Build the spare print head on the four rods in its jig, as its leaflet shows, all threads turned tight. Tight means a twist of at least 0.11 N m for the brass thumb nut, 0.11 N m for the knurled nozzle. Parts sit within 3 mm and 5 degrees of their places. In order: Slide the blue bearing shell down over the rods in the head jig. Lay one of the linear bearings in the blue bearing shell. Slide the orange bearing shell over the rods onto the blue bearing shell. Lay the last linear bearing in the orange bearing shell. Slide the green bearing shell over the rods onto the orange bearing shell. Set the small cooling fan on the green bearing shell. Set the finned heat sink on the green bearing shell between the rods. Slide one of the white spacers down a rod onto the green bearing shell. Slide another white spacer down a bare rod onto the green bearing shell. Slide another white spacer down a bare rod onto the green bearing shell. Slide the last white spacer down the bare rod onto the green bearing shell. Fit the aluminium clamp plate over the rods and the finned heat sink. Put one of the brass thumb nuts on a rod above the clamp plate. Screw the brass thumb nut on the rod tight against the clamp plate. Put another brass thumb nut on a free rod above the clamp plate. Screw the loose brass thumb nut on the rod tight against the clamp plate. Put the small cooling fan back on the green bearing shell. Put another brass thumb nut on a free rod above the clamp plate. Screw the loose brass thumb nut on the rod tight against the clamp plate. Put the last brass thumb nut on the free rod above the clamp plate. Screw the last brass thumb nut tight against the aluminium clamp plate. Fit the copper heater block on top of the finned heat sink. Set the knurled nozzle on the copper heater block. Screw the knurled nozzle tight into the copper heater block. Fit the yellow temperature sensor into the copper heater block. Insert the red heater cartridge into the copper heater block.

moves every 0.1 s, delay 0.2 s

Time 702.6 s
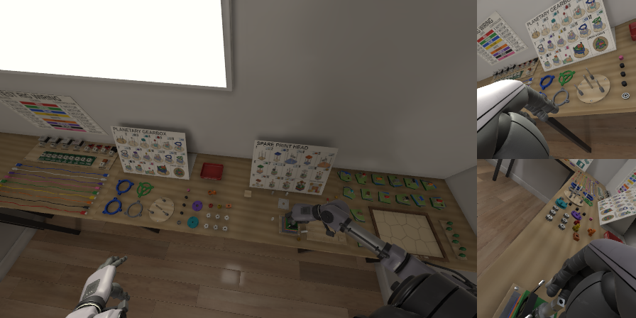C557 R567710300497600498402497519024t515527624i522566626m505566625r489541561l473538555e625623236 L404667246500600500546500411096t515512623i526395624m505394625r484394622l460398603e447643154 E472558

Rl500500502
R500499500
R500497500
R500496500
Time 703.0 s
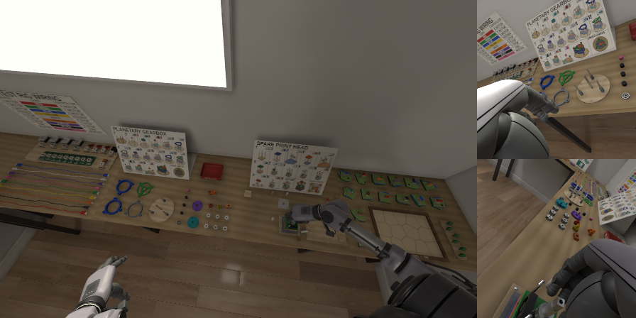C557 R567710300497600498402497519024t515527624i522567625m505566625r489540566l473538559e625623236 L404667246500600500546500411096t515512623i526395624m505394625r484394622l460398603e447643154 E472558

R500493500
R500490500
R500486499
R500483499
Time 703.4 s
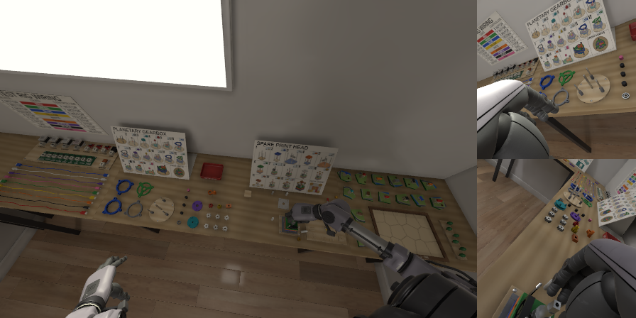C557 R567708300497600498402497519024t515527624i522567625m505566625r489540566l473538560e627621236 L404667246500600500546500411096t515512623i526395624m505394625r484394622l460398603e447643154 E472558

R500486500
R500494500
hold
R500500500
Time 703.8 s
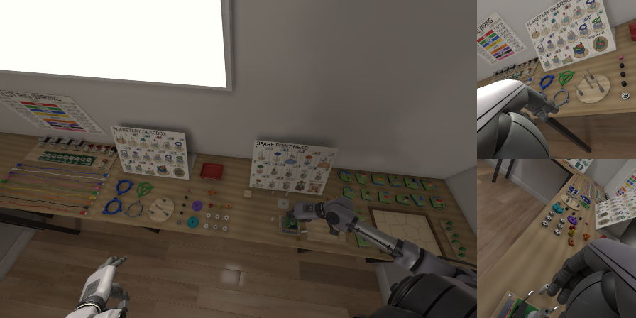C557 R567702300497600498402498519024t515527624i522567625m505566625r489540566l473538560e631615239 L404667246500600500546500411096t515512623i526395624m505394625r484394622l460398603e447643154 E472558

hold
Rt500499500i500502500
Rt500491502i501511502m500493496
Rt500477502i502524502m500481478
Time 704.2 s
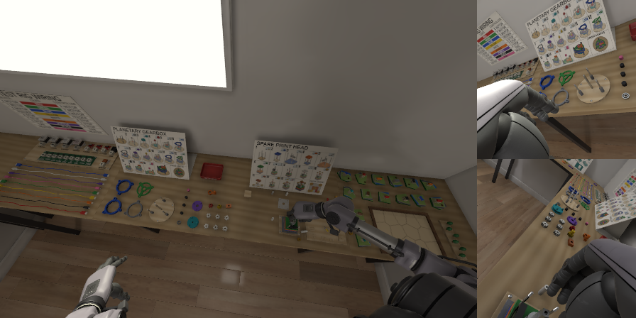C557 R567702300497600498402497519024t515527624i522567625m505566625r489540566l473538560e632615239 L404667246500600500546500411096t515512623i526395624m505394625r484394622l460398603e447643154 E472558

Rt500468499i503531499m500480462
Rt500471497i502525497m500487462
Rm500497478
Rm500498491
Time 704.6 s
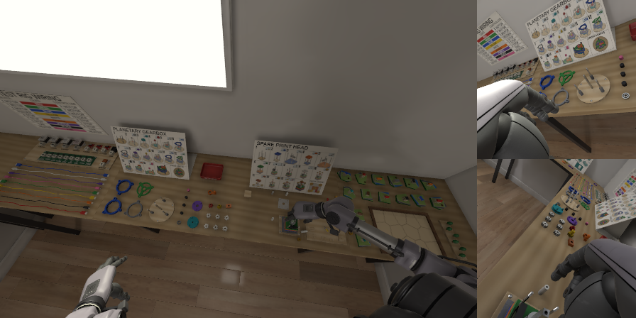C557 R567702300497600498402497519056t515500626i525596627m505545593r489540566l473538560e632615239 L404667246500600500546500411096t515512623i526395624m505394625r484394622l460398603e447643154 E472558

Rm500500494
hold
R504503505500505499500t500507501i499497501
R511508513500513497500t500511501i499493501
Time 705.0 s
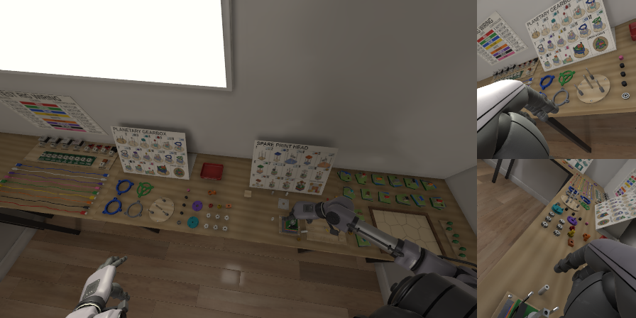C557 R567702300497600498402497519071t515488623i526605625m505543577r489540566l473538560e632615239 L404667246500600500546500411096t515512623i526395624m505394625r484394622l460398603e447643154 E472558

R517511519500521494500t500512501i499491501
R521512520501527493500t500511497i499491500
R522511518502530493500t500511492i499491498
R520511513503530493500t500510487i499490493
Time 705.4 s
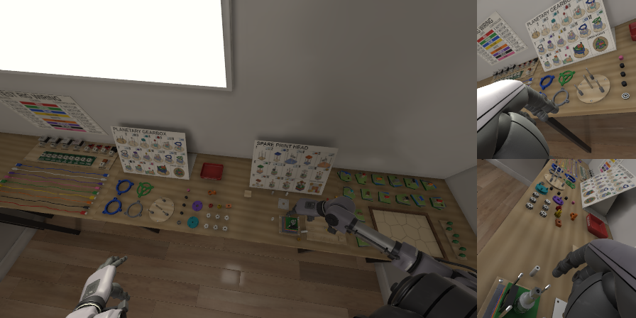C557 R572705305503600498409503541054t515500624i525596626m505543575r489540566l473538560e630617237 L404667246500600500546500411096t515512623i526395624m505394625r484394622l460398603e447643154 E472558

R518511507504530493500t500510487i499490489
R516512501505531493500t500510492i499491486
R513513495505530493500t500510497i499491491
R510514489506530494500t500508499i499491496
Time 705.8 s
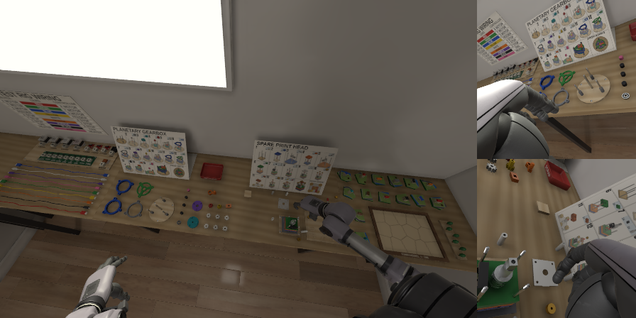C557 R581710310511599498436508576032t515515610i524581616m505543575r489540566l473538560e624623228 L404667246500600500546500411096t515512623i526395624m505394625r484394622l460398603e447643154 E472558

R507515483507531494500i499490499
R504516476508531495500i499495500
R499515472508529496500i499495500
R496515468508526496500
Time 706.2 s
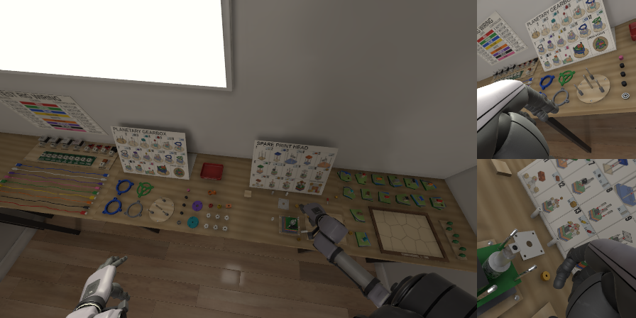C557 R586716305519598500476505597017t515524608i523569610m505543575r489540566l473538560e612631215 L404667246500600500546500411096t515512623i526395624m505394625r484394622l460398603e447643154 E472558

R494513473506519497500t500501500i500497500
R494512480504512499500t500502500
R496508489503507499500t500503500
R499504495t501503499i500495498m500500499r500500499l500500499
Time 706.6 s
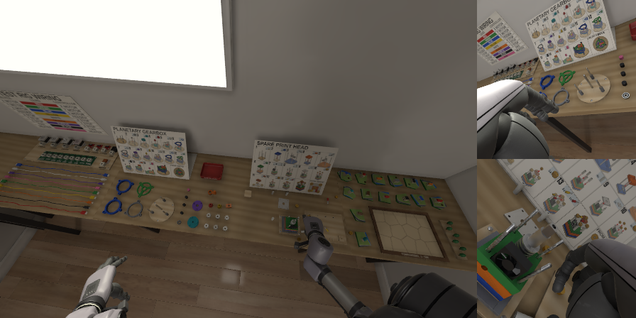C557 R584722293524597502510496599014t515526608i523565610m505543575r489540566l473538560e597635202 L404667246500600500546500411096t515512623i526395624m505394625r484394622l460398603e447643154 E472558

Rt500499500i500499500m500500499r500499500l500499500
Rt500501500i500501500m500501500
Rm500500501r500500501
R500511501t500501500l500501500
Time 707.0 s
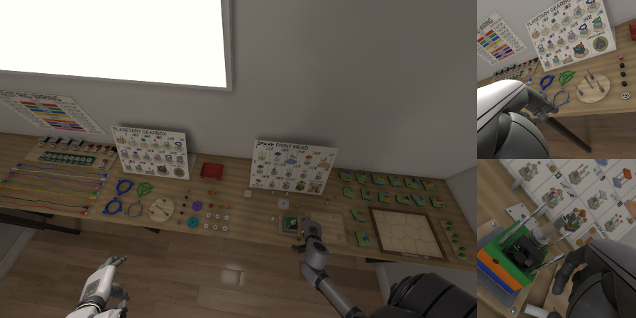C557 R583723290524597503514494599011t516527608i522563609m505544574r489540566l473537559e594636200 L404667246500600500546500411096t515512623i526395624m505394625r484394622l460398603e447643154 E472558

R499531502
R499535502
R499518501
hold
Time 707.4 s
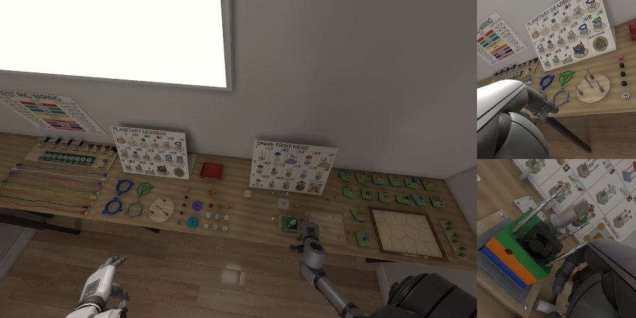C557 R583732291525597502514494599011t516528608i522564609m505544575r489540566l473538559e592638203 L404667246500600500546500411096t515512623i526395624m505394625r484394622l460398603e447643154 E472558

hold
hold
R500500500t500503500i500497500
Rt500505500i500495500
hold
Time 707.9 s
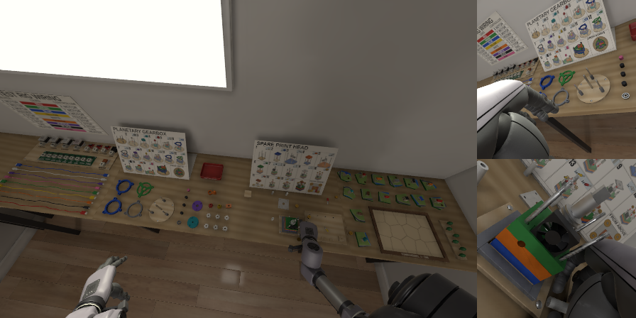C557 R583734291524597503514494599011t516528608i522564609m505544575r489540566l473538559e591639205 L404667246500600500546500411096t515512623i526395624m505394625r484394622l460398603e447643154 E472558

Rt500503500i500495500
Rt500502500i500495500
Rt500502500i500495500
Rt500503500i500495500
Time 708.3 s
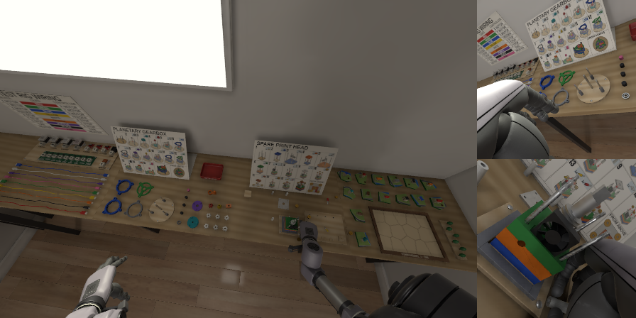C557 R583734291524597503513494599003t516533608i522559609m505544575r489540566l473538559e591639205 L404667246500600500546500411096t515512623i526395624m505394625r484394622l460398603e447643154 E472558

Rt500504500i500495500
Rt500501499i500499499m500500499
Rt501503498i500497497m500500497r500500497l500500498
Rt501504497i500496496
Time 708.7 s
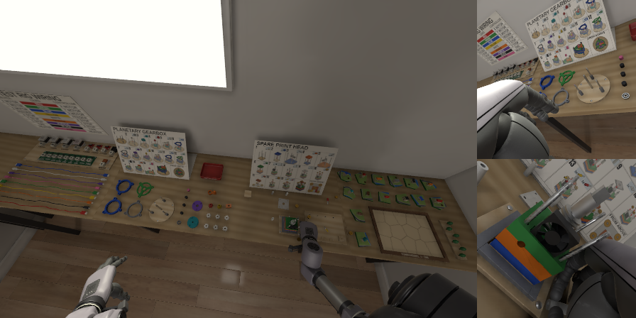C557 R583734291524597503513494599000t515535609i521554610m505544575r489540566l473538559e591639205 L404667246500600500546500411096t515512623i526395624m505394625r484394622l460398603e447643154 E472558

Rt501506498i500494497m500500497r500500497l500500497
Rm500500497r500500497
Rm500500497r500500497l500500498
Rm500500497r500500497l500500498
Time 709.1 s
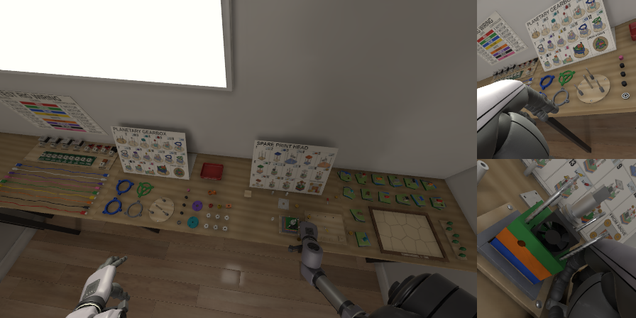C557 R583734291524597502514494599000t516535608i522554609m505544572r489540563l473538557e591639205 L404667246500600500546500411096t515512623i526395624m505394625r484394622l460398603e447643154 E472558

hold
Rm500500497r500501497l500501498
R504494500499498498500
R511483499499494493500m500500497r500501498l500501498
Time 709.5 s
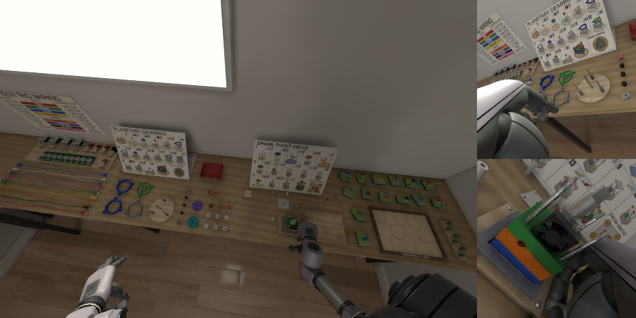C557 R583734291524597503513494599000t516535609i521554610m505544568r489540559l473538554e591639205 L404667246500600500546500411096t515512623i526395624m505394625r484394622l460398603e447643154 E472558

R518477498498487485500
R521479498496480478500m500501498r500501499l500501498
R520484500494477474500
R518486501494476472500
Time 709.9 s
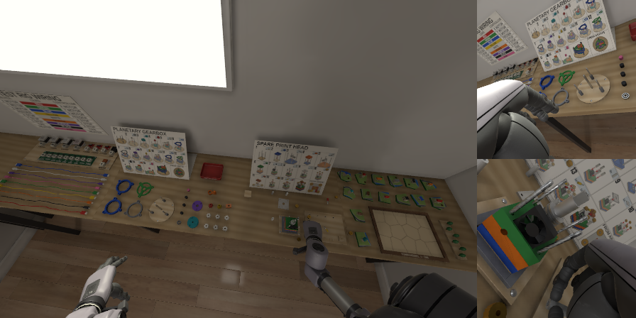C557 R589727291539592504499496600000t516535609i521554610m505544564r488541557l472539552e595637203 L404667246500600500546500411096t515512623i526395624m505394625r484394622l460398603e447643154 E472558

R517486502494476471500
R515487502494476471500
R512487503494477471500
R511487504494478470500
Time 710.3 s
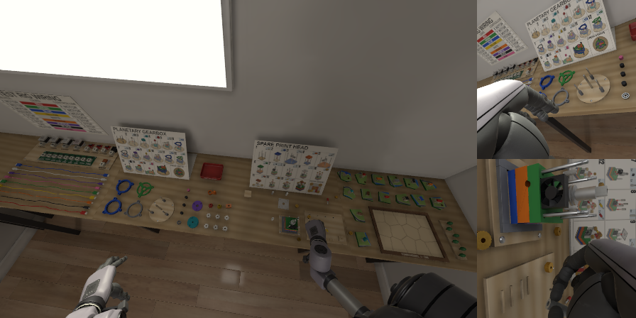C557 R598720292570570517465513593000t516535609i521554610m505545563r488542557l472540551e599634202 L404667246500600500546500411096t515512623i526395624m505394625r484394622l460398603e447643154 E472558

R509486505493478470500
R507486505493479470500
R505486505494479470500
R503486505494480470500
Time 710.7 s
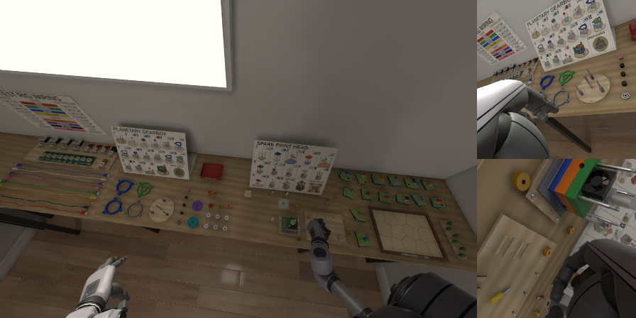C557 R603712294585537538448542575000t516535609i521554610m505545563r488542557l472540551e601633202 L404667246500600500546500411096t515512623i526395624m505394625r484394622l460398603e447643154 E472558

R501486505494480469500
R499486505494480468500
R497486505494480468500
R495487505494481468500
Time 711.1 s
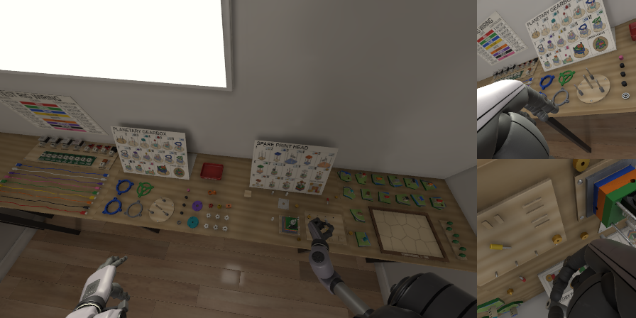C557 R604706297581508558452567557000t516535609i521554610m505545563r488542557l472540551e602633202 L404667246500600500546500411096t515512623i526395624m505394625r484394622l460398603e447643154 E472558

R493488505494482468500
R491489504495482467500
R489490503496483467500
R487491502496483467500
